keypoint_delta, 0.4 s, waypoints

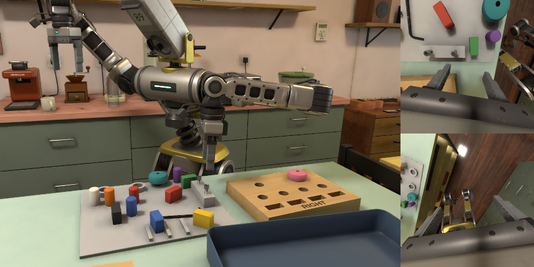R -422 85 1068, 0 100 0, -83 0 56, 110. L 25 319 863, -5 100 -1, -11 0 99, 71. Base. Camera 408, 0 27 96, 100 -1 0

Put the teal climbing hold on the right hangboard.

R500500500500500500500500500 L351507512509500502518501504
